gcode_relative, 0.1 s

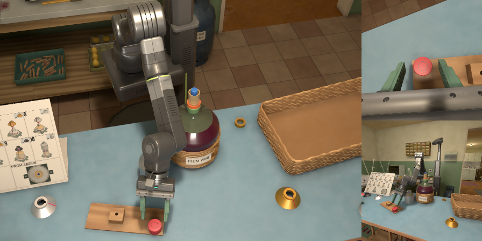R 229 723 80, 27 50 -82, 88 -48 0, 59. Base. Camera 375 1258 1230, -25 -57 -78, -92 39 1

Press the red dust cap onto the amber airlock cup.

G91 G1 X0.7 Y1.8 Z-5.2
